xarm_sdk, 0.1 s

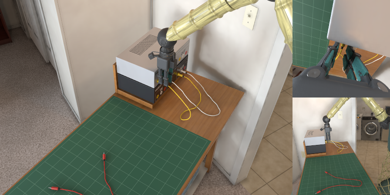R 690 -559 190, 0 0 -100, -41 -91 0, 23. Camera 599 560 1105, 12 -73 -68, -99 -16 0
arm.set_servo_cartesian([689.8, -559.4, 189.8, 179.9, 0.1, -24.5])
arm.set_gripper_position(172)

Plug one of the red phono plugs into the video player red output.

arm.set_servo_cartesian([682.2, -541.8, 208.9, 180.1, -0.8, -24.7])
